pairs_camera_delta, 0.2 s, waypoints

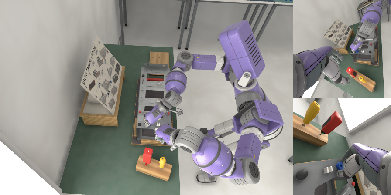R 16 146 1216, -27 40 88, -74 50 -46, 18, tips 14 24 124, 15 70 126, 7 43 74, -10 40 66. L 82 186 899, -3 62 79, 64 61 -46, 60, tips 15 -9 124, 24 -84 125, 6 -84 125, -10 -40 66. Base. Camera 1211, 3 -62 -78

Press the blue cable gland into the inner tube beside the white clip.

R: position x=+0 y=-3 z=-4 rotation rx=-3.8 ry=+3.1 rz=-2.6 grip=+1 thumb thumb_x=+0 thumb_y=+0 thumb_z=+0 index index_x=+0 index_y=-1 index_z=+0 middle middle_x=+0 middle_y=+0 middle_z=+0 ring ring_x=+0 ring_y=+0 ring_z=+0 | L: position x=+0 y=+0 z=+0 grip=+1 thumb thumb_x=+0 thumb_y=+0 thumb_z=+0 index index_x=+0 index_y=+0 index_z=+0 middle middle_x=+0 middle_y=+0 middle_z=+0 ring ring_x=+0 ring_y=+0 ring_z=+0 | base forward=+0 left=+0 turn_left=+0.0
